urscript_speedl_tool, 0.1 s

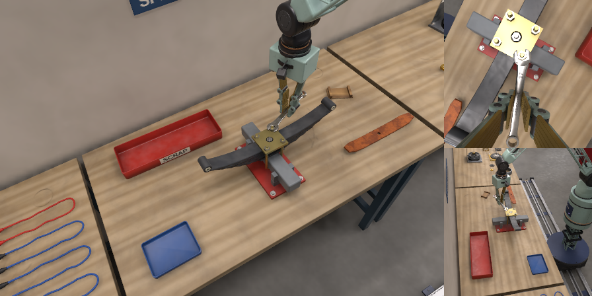R 152 788 761, 0 100 1, -75 -1 66, 17. Base. Camera 960, -7 79 61, 100 9 0

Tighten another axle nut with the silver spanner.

speedl(in_tool([0.000, 0.000, 0.000, 0.04, 0.00, 0.03]), a=5)
rq_move(255)
set_base([0.000, 0.000, 0.00])
